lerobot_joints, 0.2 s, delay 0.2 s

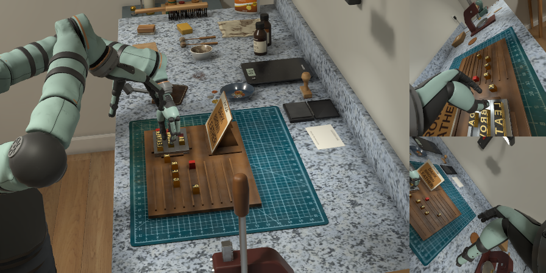R joints 115 84 -60 120 134 -115 103, 419 -206 326, 0 0 -100, 100 0 0, 81, tips 13 -10 103, 18 89 104, 3 90 105. L joints 82 57 -69 91 125 -64 -2, 533 102 67, -11 -4 -99, -40 92 1, 10, tips 13 -23 105, 13 -55 106, 5 -36 62. Torso joints 237. Base. Camera 261 -1457 952, 20 85 -49, 96 -27 -6
{"right_j1.pos": 114.8, "right_j2.pos": 83.5, "right_j3.pos": -59.6, "right_j4.pos": 120.1, "right_j5.pos": 133.8, "right_j6.pos": -115.0, "right_j7.pos": 102.7, "right_grip.pos": 100, "right_thumb_x.pos": 12.6, "right_thumb_y.pos": -10.3, "right_thumb_z.pos": 103.3, "right_index_x.pos": 17.8, "right_index_y.pos": 89.0, "right_index_z.pos": 104.3, "right_middle_x.pos": 3.4, "right_middle_y.pos": 89.6, "right_middle_z.pos": 105.3, "left_j1.pos": 82.4, "left_j2.pos": 57.3, "left_j3.pos": -69.0, "left_j4.pos": 91.2, "left_j5.pos": 124.8, "left_j6.pos": -64.2, "left_j7.pos": -1.5, "left_grip.pos": 13, "left_thumb_x.pos": 12.9, "left_thumb_y.pos": -22.9, "left_thumb_z.pos": 104.8, "left_index_x.pos": 13.1, "left_index_y.pos": -55.3, "left_index_z.pos": 105.8, "left_middle_x.pos": 4.8, "left_middle_y.pos": -36.1, "left_middle_z.pos": 61.8, "t1.pos": 237.3, "forward.pos": 0.0, "left.pos": 0.0, "turn_left.pos": 0.0}

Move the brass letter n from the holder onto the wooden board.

{"right_j1.pos": 114.8, "right_j2.pos": 83.5, "right_j3.pos": -59.6, "right_j4.pos": 120.1, "right_j5.pos": 133.8, "right_j6.pos": -115.1, "right_j7.pos": 102.8, "right_grip.pos": 100, "right_thumb_x.pos": 12.6, "right_thumb_y.pos": -10.3, "right_thumb_z.pos": 103.3, "right_index_x.pos": 17.8, "right_index_y.pos": 89.0, "right_index_z.pos": 104.3, "right_middle_x.pos": 3.4, "right_middle_y.pos": 89.6, "right_middle_z.pos": 105.3, "left_j1.pos": 85.3, "left_j2.pos": 64.2, "left_j3.pos": -75.0, "left_j4.pos": 98.7, "left_j5.pos": 110.5, "left_j6.pos": -55.5, "left_j7.pos": 18.5, "left_grip.pos": 13, "left_thumb_x.pos": 12.7, "left_thumb_y.pos": -22.7, "left_thumb_z.pos": 104.8, "left_index_x.pos": 13.1, "left_index_y.pos": -55.1, "left_index_z.pos": 105.8, "left_middle_x.pos": 4.7, "left_middle_y.pos": -36.2, "left_middle_z.pos": 62.0, "t1.pos": 237.4, "forward.pos": 0.0, "left.pos": 0.0, "turn_left.pos": 0.0}
